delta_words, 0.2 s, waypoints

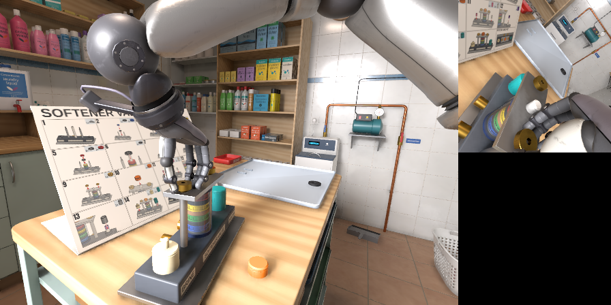R -71 119 344, 0 100 0, 54 0 84, 22, tips 13 21 105, 18 55 106, 4 55 106, -10 51 102. Base. Camera 271, 0 19 98, 100 -3 0

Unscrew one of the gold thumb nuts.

R left 1 ccw 5 close 18t502521493i499488495m500494497r500500500 B501501500
